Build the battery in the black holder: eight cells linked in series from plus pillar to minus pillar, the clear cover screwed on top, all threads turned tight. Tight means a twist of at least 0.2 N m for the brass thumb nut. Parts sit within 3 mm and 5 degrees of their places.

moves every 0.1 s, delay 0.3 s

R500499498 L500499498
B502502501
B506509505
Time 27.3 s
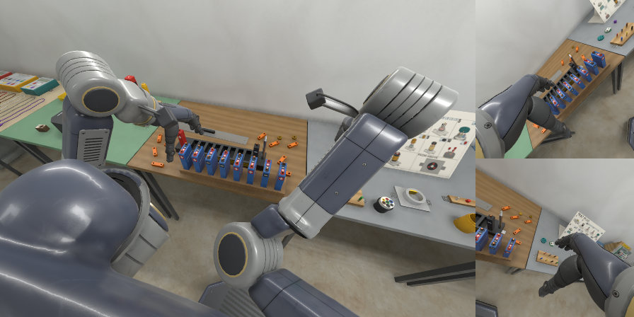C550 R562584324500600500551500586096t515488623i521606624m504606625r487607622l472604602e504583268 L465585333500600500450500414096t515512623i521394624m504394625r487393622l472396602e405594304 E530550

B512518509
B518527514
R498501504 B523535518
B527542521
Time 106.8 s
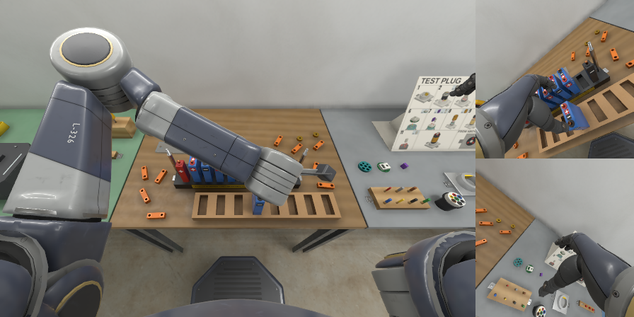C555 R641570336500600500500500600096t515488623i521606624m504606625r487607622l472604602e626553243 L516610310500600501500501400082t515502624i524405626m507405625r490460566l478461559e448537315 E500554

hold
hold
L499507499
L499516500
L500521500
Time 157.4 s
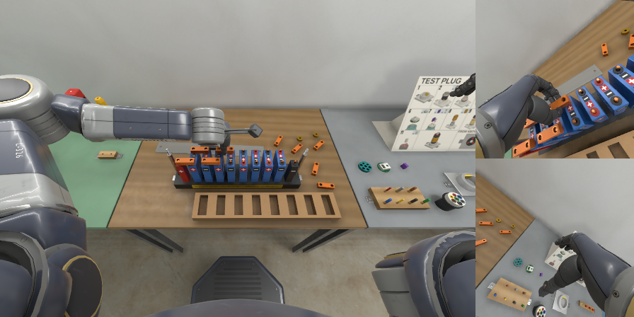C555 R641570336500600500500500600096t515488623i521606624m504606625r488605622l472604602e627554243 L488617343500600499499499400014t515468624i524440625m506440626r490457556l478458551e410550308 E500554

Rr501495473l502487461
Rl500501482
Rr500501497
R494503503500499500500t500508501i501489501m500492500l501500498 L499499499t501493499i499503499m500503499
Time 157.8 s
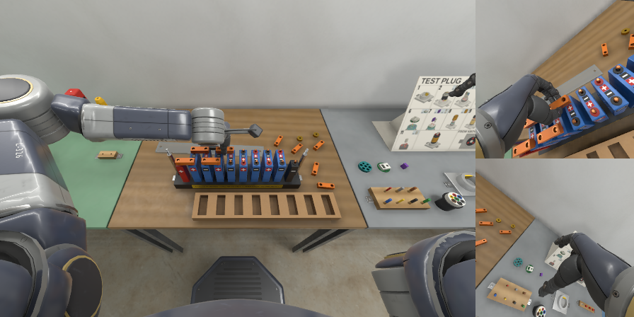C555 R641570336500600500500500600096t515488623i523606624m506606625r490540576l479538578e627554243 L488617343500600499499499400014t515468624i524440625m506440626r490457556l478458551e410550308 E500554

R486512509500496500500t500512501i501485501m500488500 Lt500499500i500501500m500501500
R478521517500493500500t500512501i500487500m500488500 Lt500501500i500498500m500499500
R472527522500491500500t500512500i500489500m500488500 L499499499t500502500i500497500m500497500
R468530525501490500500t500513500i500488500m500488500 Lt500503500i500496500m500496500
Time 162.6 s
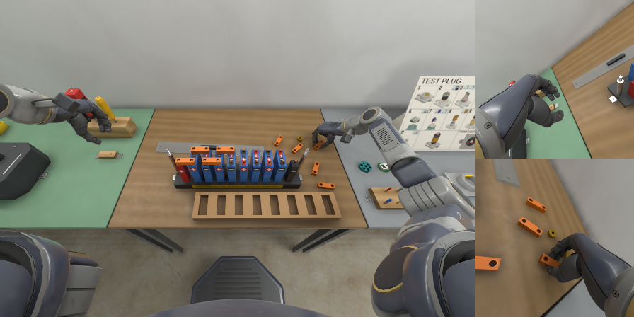C555 R591654378500600499434500575013t515532624i524560625m507561625r490540561l479540555e605592285 L404592335500600500500500400029t514475624i524431625m506431625r490460566l479461560e372553238 E500554

R496450495501509500500r500501498l500501498e517481490
R487452487500510500500e517482485
R478457479500511500500
R472463473500511500500r499501499l500501499
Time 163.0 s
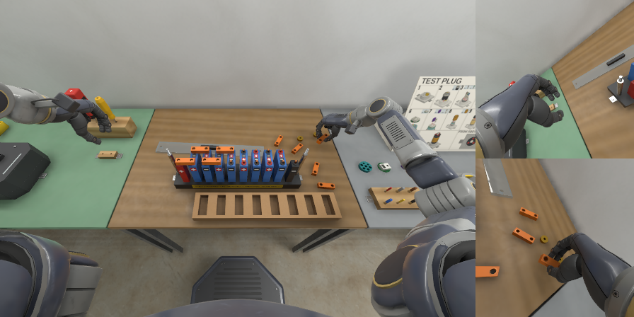C555 R590640377500600500439500580013t515532624i524560625m507561625r490541558l479540553e609588282 L404592335500600500500500400029t514475624i524431625m506431625r490460566l479461560e372553238 E500554

R468468469500511501500
R466472467499511501500e511487485
R465475466499510501500r500501499e509485490
R464476466500510500500
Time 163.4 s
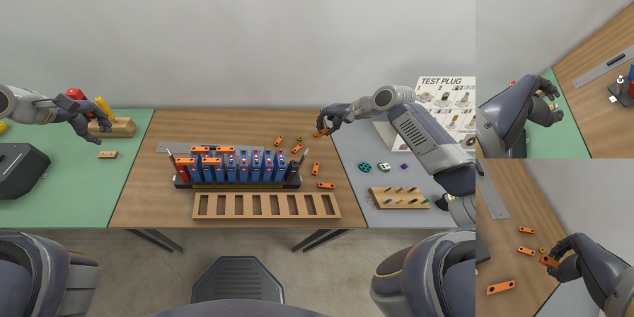C555 R581622368501600500453500588013t515532624i524560625m507561625r490542557l478541551e617581274 L404592335500600500500500400029t514475624i524431625m506431625r490460566l479461560e372553238 E500554

R464476466500510500500
R464475466500510501500
R464476465499510501500
R464479465499511501500e496481517
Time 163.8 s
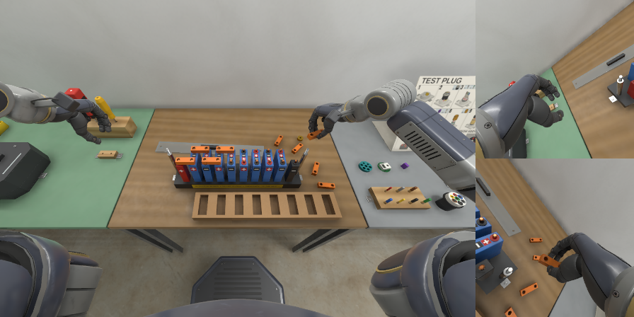C555 R565611354501600501467500595013t515532624i524560625m507561625r490543556l478542551e621575268 L404592335500600500500500400029t514475624i524431625m506431625r490460566l479461560e372553238 E500554

R464485466500511501500e492481522
R469503471500512500500
R477521478499513500500
R488529488499510501500
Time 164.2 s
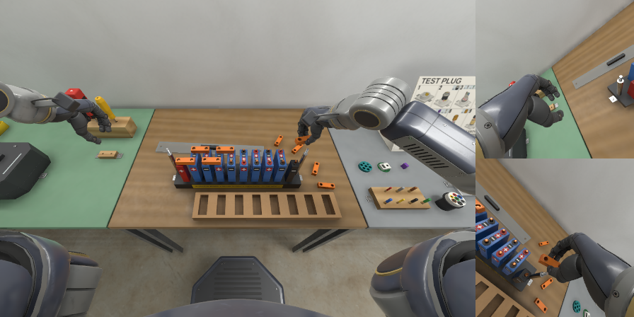C555 R550601339500600501483499599013t515532624i524560625m507561625r490543556l478542551e621569272 L404592335500600500500500400029t514475624i524431625m506431625r490460566l479461560e372553238 E500554

R497526496500506501500
R501516499e499505500
R501505499500501500500e500499501
hold
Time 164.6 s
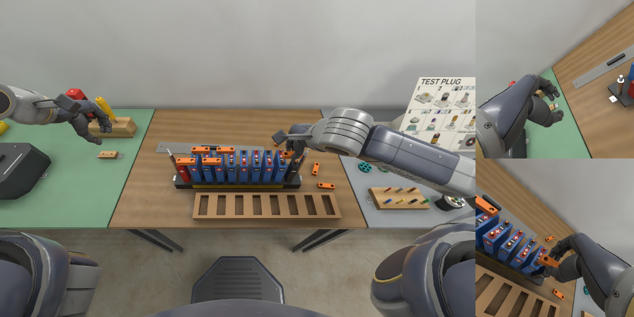C555 R542610332500600500499500600013t515532624i524560625m507561625r490543556l478542551e617570280 L404593335500600500500500400029t514475624i524431625m506431625r490460566l479461560e373553238 E500554

hold
R500500499500501500500
R500500499500503500500
R500500498500503500500
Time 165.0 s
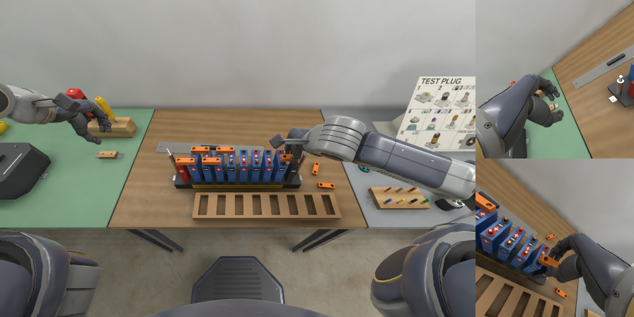C555 R541613332500600500500500600013t515532624i524560625m507561625r490543556l478542551e616571281 L404592335500600500500500400029t514475624i524431625m506431625r490460566l479461560e372553238 E500554

R500501499500503500500
R501503499
R501506499
R501509499
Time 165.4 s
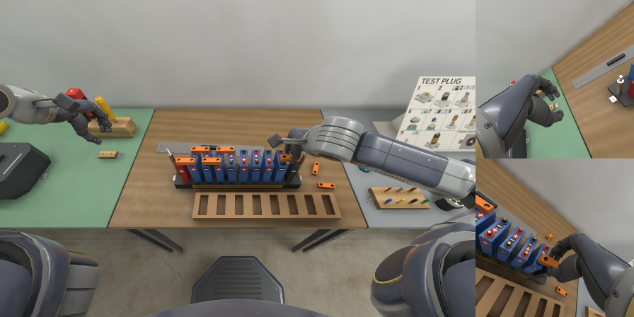C555 R541613331500600500504500600013t515532624i524560625m507561625r490543556l478542551e616571282 L404592335500600500500500400029t514475624i524431625m506431625r490460566l479461560e372553238 E500554

R501510499
R500506499
hold
hold
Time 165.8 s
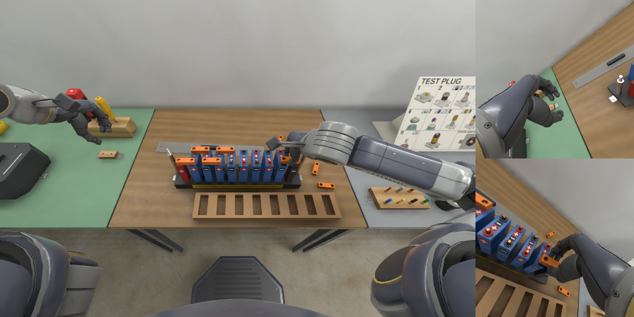C555 R541616332500600500505500600013t515532624i524560625m507561625r490543556l478542551e615573282 L404592335500600500500500400029t514475624i524431625m506431625r490460566l479461560e372553238 E500554

Rt502511497i499494498m499495498
R501498499t501504499i500498499m500498499
Rt500499500i500501500m500501500
Rt500498500i500502500m500502500
Rt500497500i500503500m500503500
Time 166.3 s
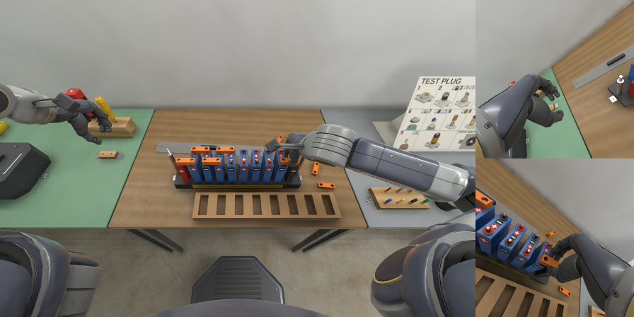C555 R541617331500600500505500600013t515532624i524560625m506561625r490543556l478542551e615574281 L404592335500600500500500400029t514475624i524431625m506431625r490460566l479461560e372553238 E500554

R500498499t500501500i499500500m500500499
R500487499500498500500t500496500i500505500m500505500r500500501l500500501
R500475499500495500500t500488500i500513500m500513500r500500503l500499504
R501464499500489500500t500480500i500521500m500521500r500499504l500499503e507481495
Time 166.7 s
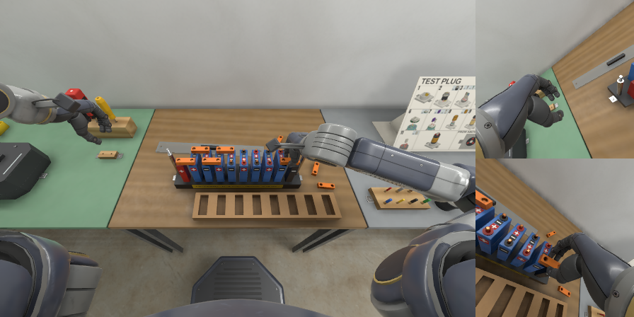C555 R541617331500600500505500600018t515529624i524562625m506563625r490543556l478542551e615574281 L404592335500600500500500400029t514475624i524431625m506431625r490460566l479461560e372553238 E500554

R502459498500484500500t500477500i500524500m500523500r500498507l501498505e509478490
R504462498500482500500r500499504l500500503e510483486
R509470498500481500500r500501503l500500503
R516482498500481500500r500500502l500500502
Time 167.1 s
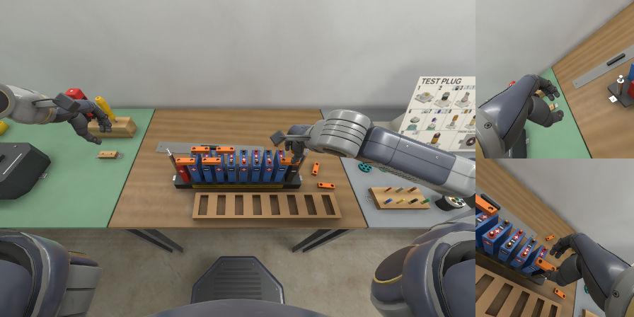C555 R541607331500600500496500600041t515519625i524575626m506575625r490542559l478541554e617569281 L404592335500600500500500400029t514475624i524431625m506431625r490460566l479461560e372553238 E500554

R522493497500481500500r500500502
R527503497500481500500
R531510497500481500500r500499501l501500501
R534516496500481500500r500499501
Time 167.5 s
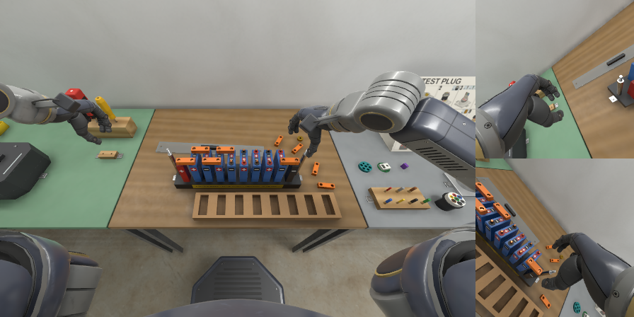C555 R545594331501600500469500595073t515503625i524591626m506591625r490542563l478540558e621565272 L404592335500600500500500400029t514475624i524431625m506431625r490460566l479461560e373553238 E500554

R536520496500481500500
R537523496500481500500r500500501l500499501e498521474
R536525496500481499500
R534527496500481499500
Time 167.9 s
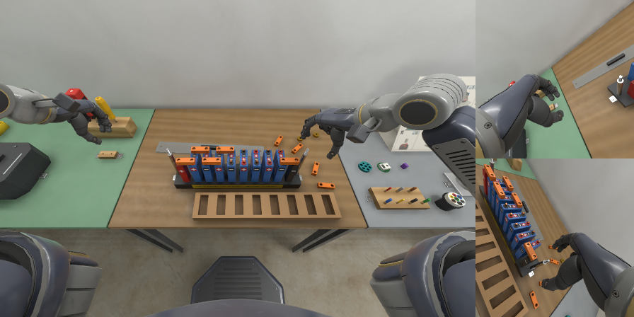C555 R558598330500600500443500583073t515502625i524591626m506591625r490540565l479540559e624576257 L404592335500600500500500400029t514475624i524431625m506431625r490460566l479461560e372553238 E500554

R531529496500481499500
R527531497500480499500
R522532498500480499500e496509502
R515536498500481499500e496508505
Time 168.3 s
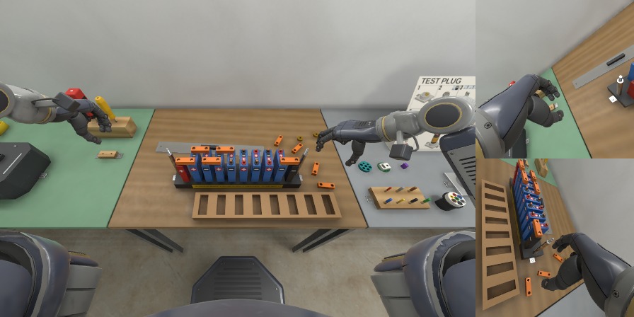C555 R573609329499600500423499563073t515502625i524591626m506591625r490540566l478539560e622585248 L404592336500600500500500400029t514475624i524431625m506431625r490460566l479461560e372553238 E500554

R510539498500481499500e495510508
R505542499500481500500e493512511
R502542499500482500500e493511512
R500536499501486499500e494509510
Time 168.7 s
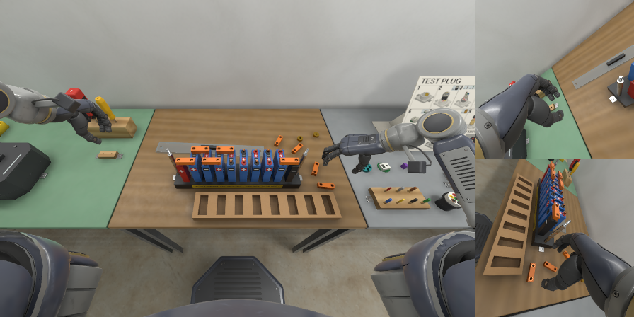C555 R583624328500600500408500539073t515502625i524591626m506591625r490540566l478539560e620590248 L404592336500600500500500400029t514475624i524431625m506431625r490460566l479461560e372553238 E500554

R500527499501491499500
R500514499
R500504499500499500500
hold
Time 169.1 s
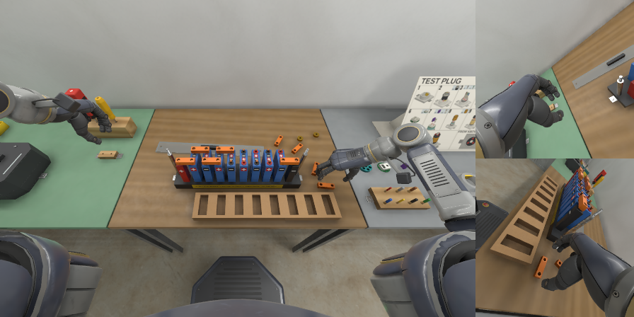C555 R584641328500600500401500514073t515502625i524591626m506591625r490540566l478539560e617595252 L404592335500600500500500400029t514475624i524431625m506431625r490460566l479461560e372553238 E500554

hold
R500499500
hold
R500504499
R499512498
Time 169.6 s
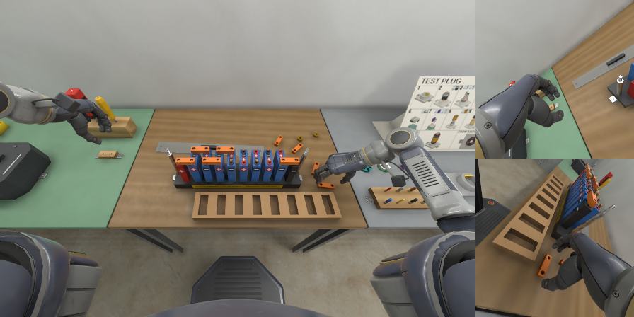C555 R584645328500600500401500510073t515502625i524591626m506591625r490540566l478539560e617596253 L404592335500600500500500400029t514475624i524431625m506431625r490460566l479461560e372553238 E500554

R499517498
R499516498
R500511499t500507500i499492500m500492500
R500506499t500511500i499488500m500488500
R500502499t500511500i500489500m500488500
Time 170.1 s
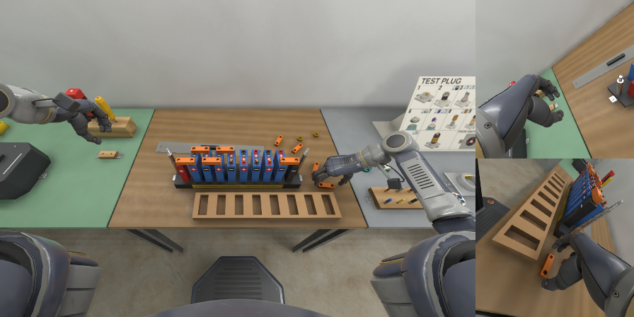C555 R584650328500600500401500510073t515502625i524591626m506591625r490540566l478539560e615598253 L404592335500600500500500400029t514475624i524431625m506431625r490460566l479461560e372553238 E500554

Rt500509500i500496500m500495500
Rt500501500i500499500m500499500
Rt501507500i499497500m500497499r500500498l501500498
Rt501513499i499494499m500494498r500500497
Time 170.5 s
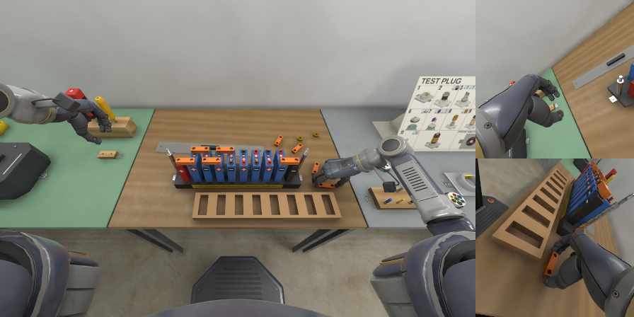C555 R584653327500600500401500510058t515509625i523582626m506582625r490540566l478539560e614600253 L404592335500600500500500400029t514475624i524431625m506431625r490460566l479461560e372553238 E500554

Rt501514498i500493499m500493498l501501497
Rt501515498i500492499m500492498r500500497
Rm500492499r500500497l501500497
Rr500500497l500500498
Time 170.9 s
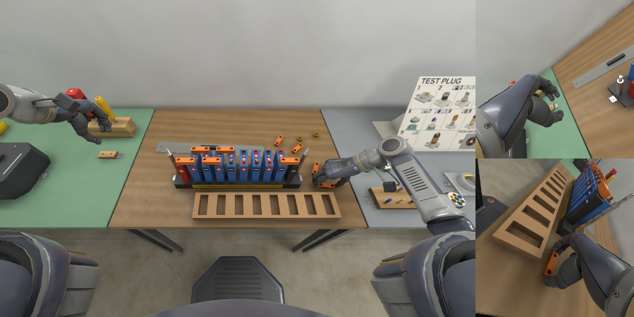C555 R584653327500600500401500510055t515510625i523581625m506581625r490540564l479539558e614599253 L404592335500600500500500400029t514475624i524431625m506431625r490460566l479461560e372553238 E500554

R500492499r500500497l500500498
R500479499r500500497l500500498e506490501
R500465499e509484502
R500455499500499500500r500501498l500501498e510481504
R499449499e510479506
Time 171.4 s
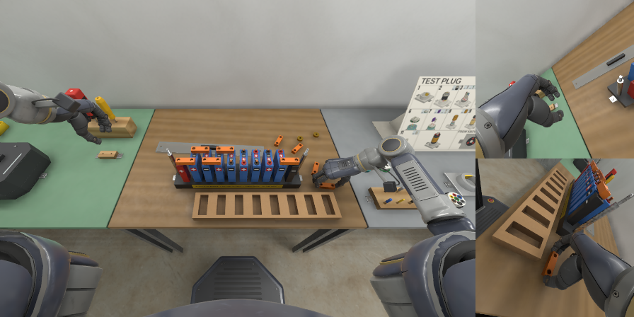C555 R584652327500600500401500510055t515510624i524581625m507581625r490540560l479540555e615599253 L404592335500600500500500400029t514475624i524431625m506431625r490460566l479461560e372553238 E500554

R499447499500498500500e510478508
R496448500r500501499l500501499e509477510
R490449502500498500500e507476514
R480454505e504477519
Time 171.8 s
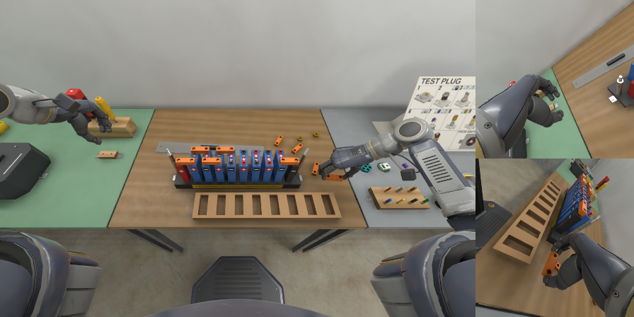C555 R584634327500600500400500510055t515510624i524581625m507581625r490541558l479540552e619591254 L404592335500600500500500400029t514475624i524431625m506431625r490460566l479461560e372553238 E500554

R470461508500498500500r499501499l500501499
R461470510
R455480512500498501500e493489530
R452489513e490491532
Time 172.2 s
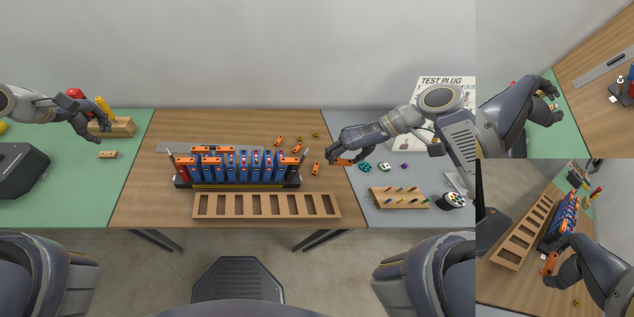C555 R579612329500600500400500507055t515510624i524581625m507581625r490542557l478541552e622581259 L404592335500600500500500400029t514475624i524431625m506431625r490460566l479461560e372553238 E500554

R451494514500499500500e486493535
R450497514500498500500e483496535
R450499514e481495534
R453505513501499501500e480499530
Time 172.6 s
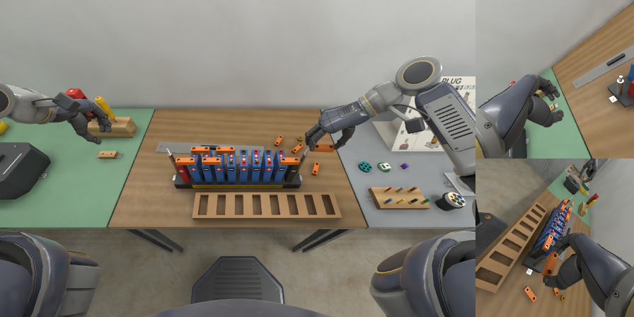C555 R560602334500600500400500504055t515510624i524581625m507581625r490542556l478542551e619576272 L404592335500600500500500400029t514475624i524431625m506431625r490460566l479461560e372553238 E500554

R457512512501499501500e479503527
R469519508501499500500
R486525503501499500500
R498520500
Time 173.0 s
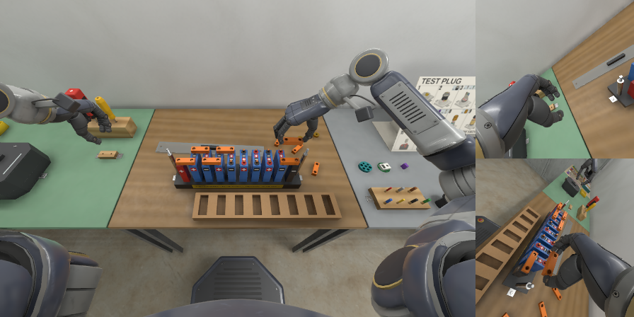C555 R539603341500600500400500502055t515510624i524581625m507581625r490542556l478542551e611574287 L404592335500600500500500400029t514475624i524431625m506431625r490460566l479461560e372553238 E500554

R502510499
hold
R501499499
hold
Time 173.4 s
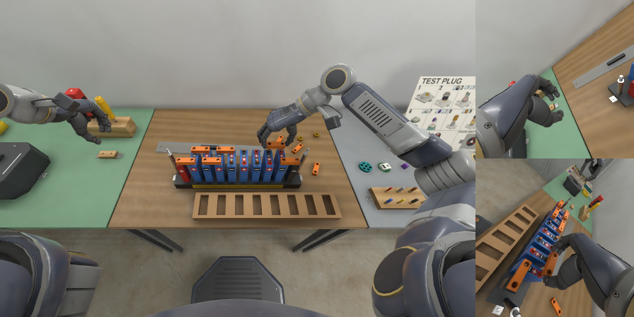C555 R530612343500600500400500501055t515510624i524581625m507581625r490542556l478542551e607578291 L404592335500600500500500400029t514475624i524431625m506431625r490460566l479461560e373553238 E500554

hold
hold
R502499499
hold
hold
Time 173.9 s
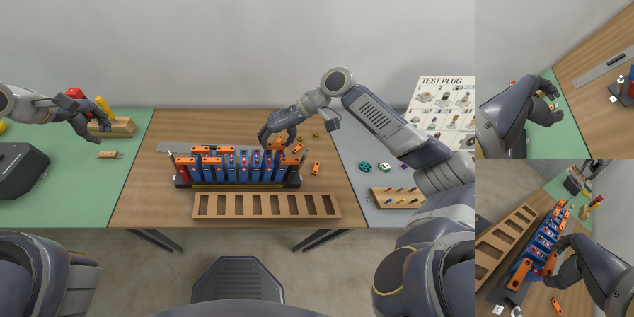C555 R531612343500600500400500501055t515510624i524581625m507581625r490542556l478542551e607578291 L404592335500600500500500400029t514475624i524431625m506431625r490460566l479461560e373553238 E500554

hold
R500500497500499500500
R500501496
hold
R501501499
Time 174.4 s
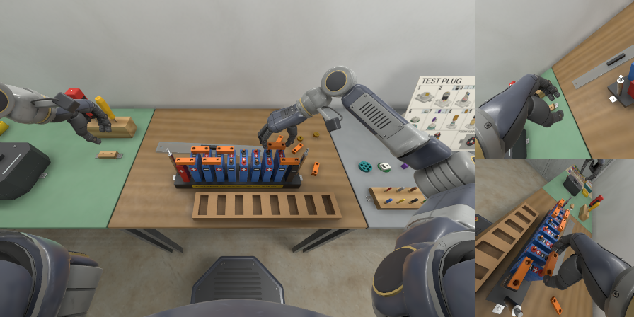C555 R531612343500600500400500501055t515510624i524581625m507581625r490542556l478542551e607578291 L404592335500600500500500400029t514475624i524431625m506431625r490460566l479461560e372553238 E500554

R501504499
R500506499
R500508499
R501509499
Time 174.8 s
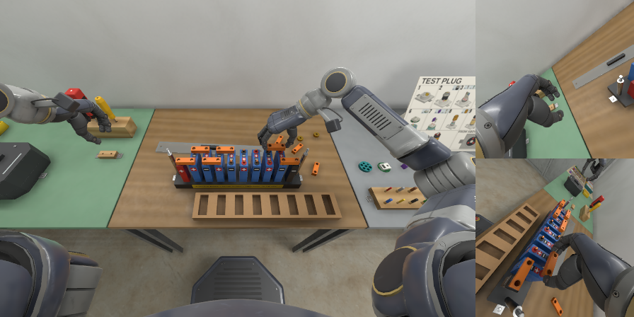C555 R531613343500600500400500500055t515510624i524581625m507581625r490542556l478542551e607579291 L404592335500600500500500400029t514475624i524431625m506431625r490460566l479461560e372553238 E500554

R501506499
Re500497501
hold
hold
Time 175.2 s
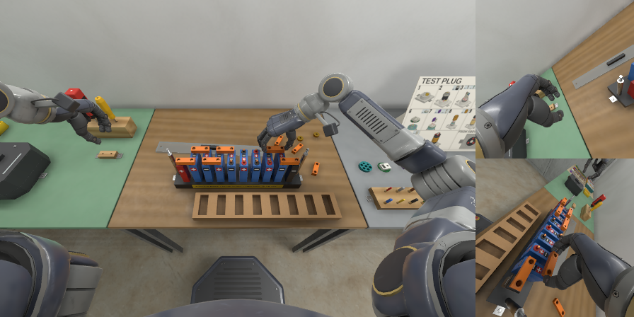C555 R531616343500600500400500500055t515510624i524581625m507581625r490542556l478542551e607581290 L404592335500600500500500400029t514475624i524431625m506431625r490460566l479461560e372553238 E500554

R501499499t500511500i499494500m499494499
R501498499t500504500i500498500m500498500
Rt500499500i500501500m500501500
Rt500498500i500502500m500502500
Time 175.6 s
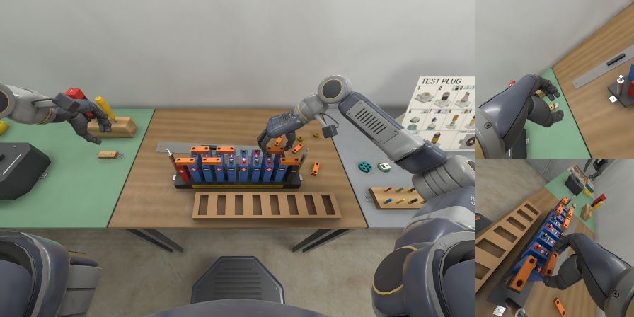C555 R531617343500600500400500500055t515510624i524581625m507580625r490542556l478542551e607580290 L404592335500600500500500400029t514475624i524431625m506431625r490460566l479461560e372553238 E500554

Rt500497500i500503500m500503500
R500497499t500496500i500504500m500504500
R500488499500501500500t500497500i500505500m500505500r500500503l501498502
R502479500500503500500t500499500i500503500r500499504l501497504
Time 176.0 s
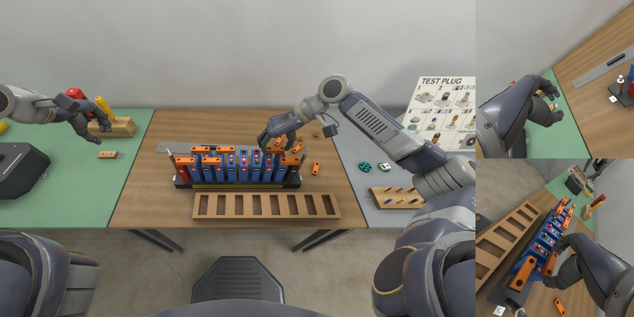C555 R531617343500600500400500500058t515508624i524582625m507582625r490542556l478542551e607580290 L404592335500600500500500400029t514475624i524431625m506431625r490460566l479461560e372553238 E500554

R513484510500509500500r500500505l500498504
R526495521500514500500r500500504l500499503
R534504528500516501500r500500504e507499492
R537510531500516501500t500505500i500496500m500496500r500498505l501499504e505499494
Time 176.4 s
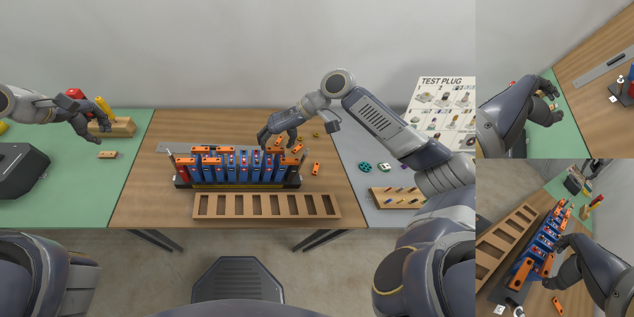C555 R531612343500600500400500502067t515505624i524587625m507587625r490542559l478540553e607578290 L404592335500600500500500400029t514475624i524431625m506431625r490460566l479461560e372553238 E500554

R538513532500516500500t500512500i500488500m500488500
R536514531500516499500t500512500i500488500m500488500r500499502
R534517529500517500500t500511500i500488500m500488500
R532521527501517500500t500509500i500495500m500495500
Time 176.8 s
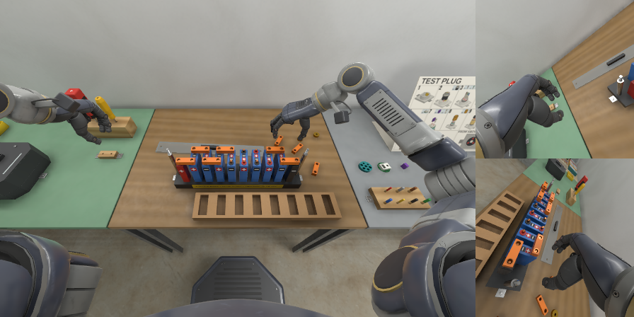C555 R544613354499600500403499524065t515506624i524586625m507587625r490541564l478539557e610577287 L404592335500600500500500400029t514475624i524431625m506431625r490460566l479461560e372553238 E500554

R528527523501517500500t500502500i500495500m500495500e499508498
R522533518501517500500t500503500m500497500e499510497
R513540511500517499500t500501500i500498500m500498500
R505543504500515499500t500507499i500497499m500497499r500500499l500501499
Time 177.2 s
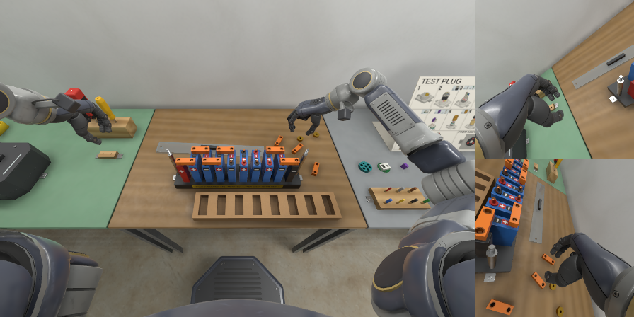C555 R559621368499600500412500548037t515520624i524572625m507573626r490540566l479539559e610580287 L404592335500600500500500400029t514475624i524431625m506431625r490460566l479461560e372553238 E500554

R501537499501511500500t500502500i500498500m500498500r500501500l500501501
R500527498501507500500t500506499i500496500m500496499r500500499l500501500
R500514499t500499500i500501500m500501500r500500501l501500501
R500504499i500502500
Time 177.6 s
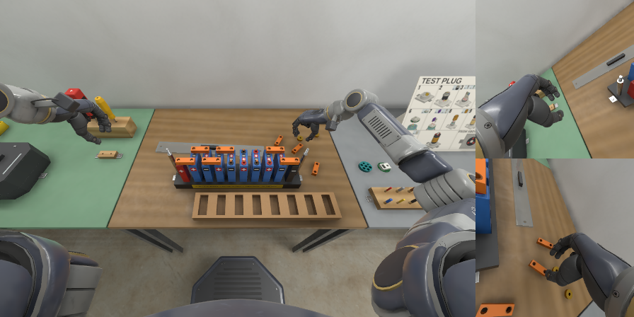C555 R566638373500600499426501568031t515523624i524569625m507570625r490540566l479539559e608586284 L404592335500600500500500400029t514475624i524431625m506431625r490460566l479461560e372553238 E500554

hold
hold
R499508499500501500500e499501500
R499517499500502500500e497505500
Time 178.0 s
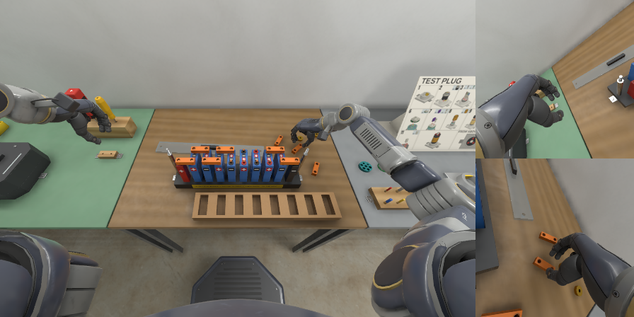C555 R566645373500600500431500572027t515526624i524568625m507569625r490540566l479539560e607591283 L404592335500600500500500400029t514475624i524431625m506431625r490460566l479461560e372553238 E500554

R499519499e495508500
R500515499t500503500i500496500m500496500e495507500
R501509499t500511500i500488500m500489500e497504500
Rm500489500e499501500
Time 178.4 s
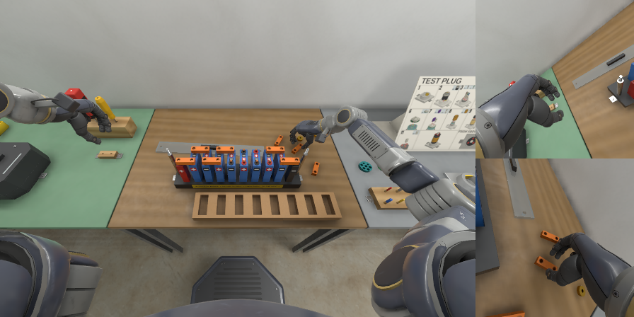C555 R565649373500600500432500573029t515525624i524569625m507569625r490540566l479539560e607592282 L404592335500600500500500400029t514475624i524431625m506431625r490460566l479461560e372553238 E500554

R500500499t500503499i500498499m500499499r500500499
Rt501508497i499498498m499498498r500500497l500500498
Rt502514496i499496498m499496498
Ri499494498m500494498r500500497l501500497
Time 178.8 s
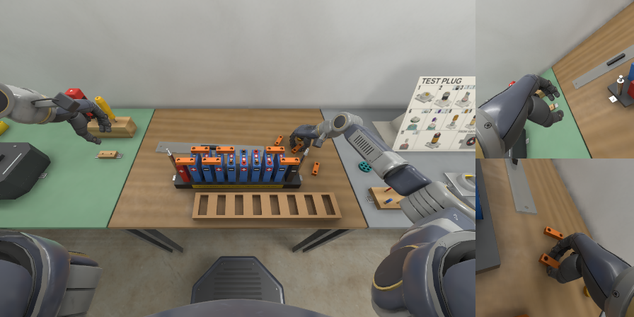C555 R565654373500600500432500573015t515531625i524561626m507561626r490540566l479539560e606594282 L404592335500600500500500400029t514475624i524431625m506431625r490460566l479461560e372553238 E500554

Rt501511497r500500497
Rt501511497i499492498m500493498r500500497l501500497
Rr500500497
Rr500500497l500500498
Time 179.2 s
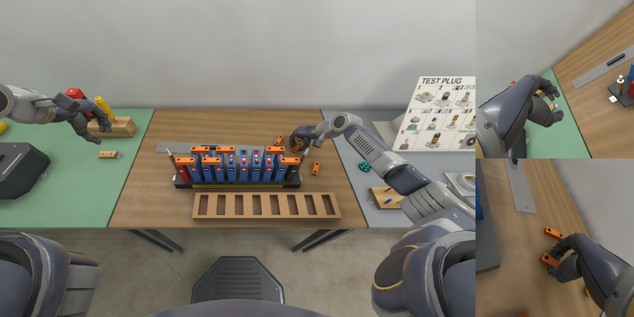C555 R565654373500600500432500573013t515534624i524562625m506562625r490540564l479539557e606594282 L404592335500600500500500400029t514475624i524431625m506431625r490460566l479461560e372553238 E500554

R500497499t501512496r500501497l500500498
R500487499500502500500
R501474499500504500500i499494498r500501498l500501498
R501461499501506500500
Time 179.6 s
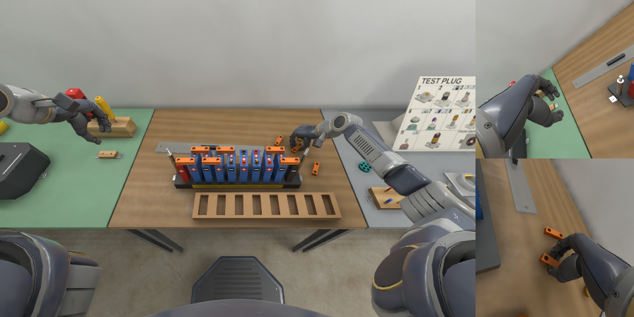C555 R565654373500600500432500573013t515533624i524561625m507561625r490540560l479539554e606594282 L404592335500600500500500400029t514475624i524431625m506431625r490460566l479461560e372553238 E500554

R499453498500509500500e512478499
R498450496500511500500r500501499l500501499e513473500
R494451493500511500500e511474500
R487455487500512500500e510476498
